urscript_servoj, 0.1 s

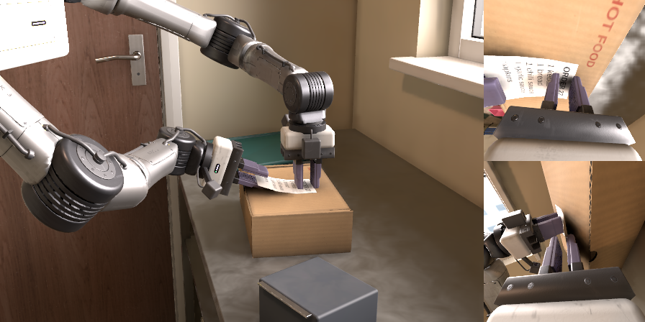R joints 43 -2 -96 87 -28 -72 -1, 442 192 104, 88 34 -34, -32 -12 -94, 13. L joints 57 40 -78 91 65 -81 -19, 529 225 92, 0 0 -100, 93 37 0, 20. Torso joints 393. Base. Camera 704 -791 466, -27 91 -31, 96 28 -2
servoj([0.7468, -0.0346, -1.6802, 1.5163, -0.4852, -1.2521, -0.0182]) # right
rq_move(220) # right
servoj([0.9950, 0.6963, -1.3546, 1.5823, 1.1281, -1.4123, -0.3231]) # left
rq_move(201) # left
set_torso([0.393])
set_base([0.000, 0.000, 0.0000])

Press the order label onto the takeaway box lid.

servoj([0.7467, -0.0335, -1.6804, 1.5186, -0.4850, -1.2534, -0.0190]) # right
rq_move(212) # right
servoj([0.9942, 0.6957, -1.3549, 1.5827, 1.1272, -1.4109, -0.3224]) # left
set_base([0.000, 0.000, 0.0002])
